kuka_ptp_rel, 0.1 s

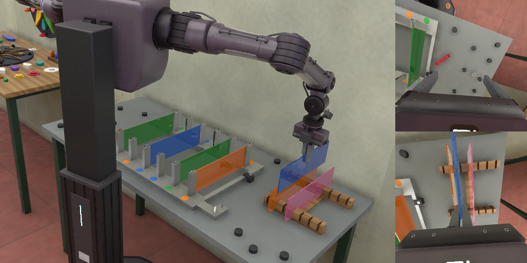R joints 70 90 -98 86 -62 2 -79, 340 -569 179, 0 0 -100, -26 -97 0, 4. L joints 112 77 -126 116 -75 -2 126, 383 356 267, 0 0 -100, 3 100 0, 110. Torso joints 866. Base. Camera -997 -835 891, 80 42 -44, 48 -87 6

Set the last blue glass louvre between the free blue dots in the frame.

R: PTP_REL {A1 0.32, A2 0.96, A3 1.09, A4 4.26, A5 -1.43, A6 -1.42, A7 2.99}
R: GRIP(0.2)
